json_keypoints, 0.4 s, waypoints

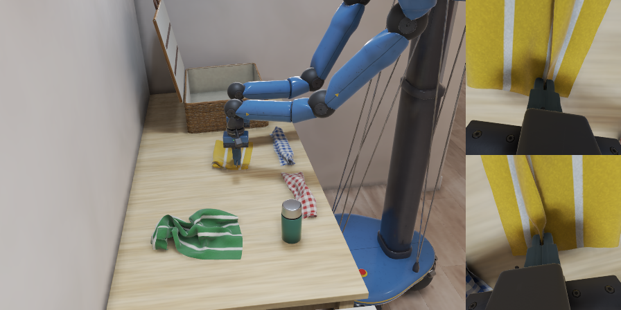R 563 -148 29, 0 0 -100, 99 -16 0, 3. L 589 13 29, 0 0 -100, -99 16 0, 3. Base. Camera 682 1451 926, -5 -86 -52, -99 9 -6
{"right": {"points": [563.0, -148.0, 148.9, 551.5, -145.9, 28.9, 574.6, -149.6, 28.9]}, "left": {"points": [588.2, 12.5, 148.7, 577.6, 14.4, 28.7, 600.0, 10.8, 28.8]}, "base": [0.0, 0.0, 0.000]}

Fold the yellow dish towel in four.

{"right": {"points": [563.0, -147.4, 139.7, 552.9, -145.7, 19.8, 572.7, -148.8, 19.7]}, "left": {"points": [588.7, 12.8, 138.9, 578.9, 14.6, 18.9, 599.5, 11.3, 19.0]}, "base": [0.6, 0.2, 0.000]}
